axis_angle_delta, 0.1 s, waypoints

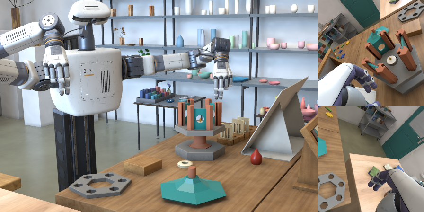R 452 -312 320, 0 0 -100, 93 -36 0, 67, tips 15 6 124, 24 88 125, 7 88 126, -10 41 66, -21 39 59. L 492 359 216, 2 0 -100, -73 68 -1, 25, tips 15 -27 124, 24 -66 125, 6 -67 125, -10 -40 66, -21 -39 59. Base. Camera 1728 -913 547, -77 60 -21, 62 79 -2

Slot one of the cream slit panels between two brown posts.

right gripper: 6.8; thumb: 0.0 0.0 0.0; index: 0.0 0.0 0.0; middle: 0.0 0.0 0.0; ring: 0.0 0.0 -0.1; little: 0.0 0.0 0.0
left position: 0.3 1.8 -4.1; rotation: 0.00 0.02 -1.00 18.2; gripper: 2.5; thumb: 0.0 0.0 0.0; index: 0.0 -0.1 0.0; middle: 0.0 0.0 0.0; ring: 0.0 0.0 -0.1; little: 0.0 0.0 0.0
base: 0.0 0.0 0.0
